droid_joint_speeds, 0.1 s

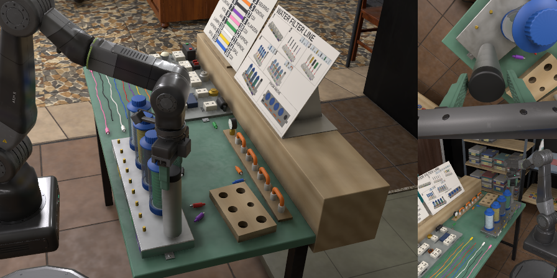R joints 22 26 80 0 74 -168, 476 -238 214, -1 0 -100, 56 83 -1, 59. Torso joints 395. Base. Camera 330 -1165 957, 21 80 -56, 97 -23 2

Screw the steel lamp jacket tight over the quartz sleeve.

[0.00, 0.00, 0.00, 0.00, 0.00, 0.00, 0.60, 0.000, 0.000, 0.000, 0.00]
